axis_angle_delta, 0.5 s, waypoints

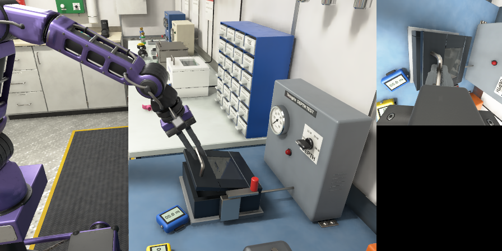R 582 -84 149, 47 2 -88, 88 0 47, 10. Camera 433 -722 567, 17 88 -45, 98 -19 0

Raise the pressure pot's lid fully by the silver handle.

position: 7.5 -0.2 7.6; rotation: -0.38 -0.92 0.12 0.9; gripper: 0.7
